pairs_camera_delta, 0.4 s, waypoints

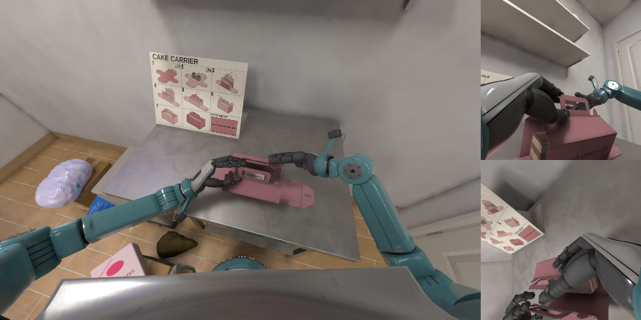R 105 -5 520, -99 1 16, 16 -11 98, 45, tips 16 -9 124, 21 52 124, 3 52 123. L -7 48 486, 97 12 19, -16 96 21, 35, tips 13 -37 124, 20 -87 129, 2 -86 133. Base. Head -2 54. Camera 543, 0 -58 -81

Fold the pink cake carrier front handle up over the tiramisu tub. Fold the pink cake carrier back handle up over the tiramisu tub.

R: position x=+1 y=+1 z=+1 rotation rx=+0.0 ry=+0.0 rz=+0.1 grip=+1 thumb thumb_x=+0 thumb_y=-1 thumb_z=+0 index index_x=+0 index_y=+1 index_z=+0 middle middle_x=+0 middle_y=+3 middle_z=+2 | L: position x=+0 y=+0 z=+0 grip=+10 thumb thumb_x=-1 thumb_y=-5 thumb_z=-1 index index_x=+4 index_y=-14 index_z=-3 middle middle_x=-1 middle_y=-21 middle_z=-4 | base forward=+0 left=+0 turn_left=+0.0
